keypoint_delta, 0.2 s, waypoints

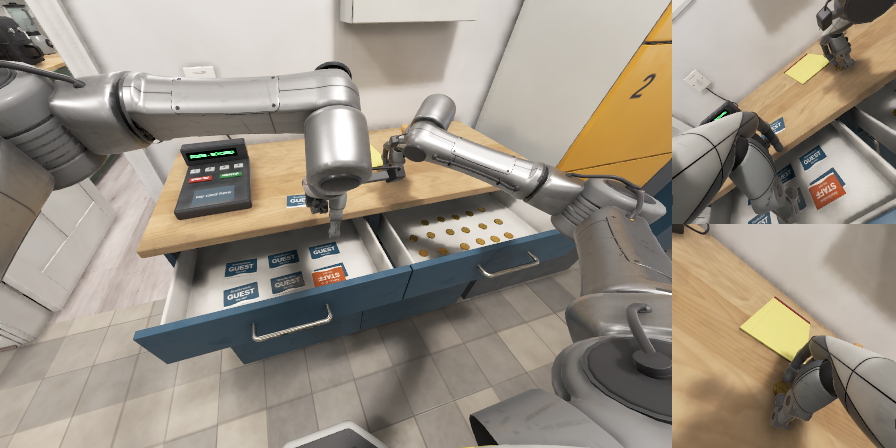R 167 395 645, 0 100 0, -29 0 96, 8, tips 17 35 122, 18 70 123, 7 48 72, -11 45 64. L -15 337 372, -1 100 0, 29 0 -96, 36, tips 13 -15 126, 17 -87 127, 7 -47 80, -11 -43 71. Camera 552, 0 68 73, 100 0 0

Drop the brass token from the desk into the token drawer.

R501487500497499507502499491t500505499i501496499m500500500r500500500 L500500500t500500500i499499500m500500499r500500500
